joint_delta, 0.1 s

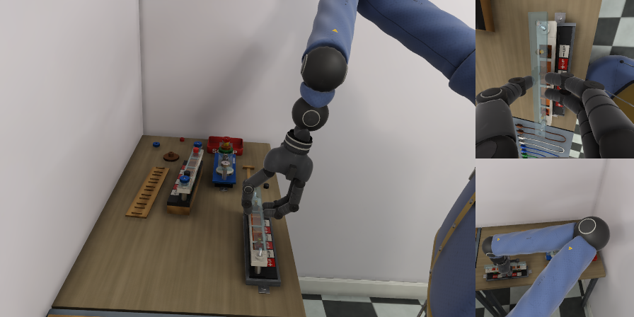R joints 116 22 -112 138 -64 -5 -6, 534 -6 90, 20 10 -98, -86 -47 -22, 19, tips 0 -49 177, 15 -8 164, -15 -7 163. Torso joints 592. Base. Camera 265 726 611, 40 -80 -45, -87 -48 8

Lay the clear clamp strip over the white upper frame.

R495499497499500494499485t500511498i500495497m500497498 B500500500
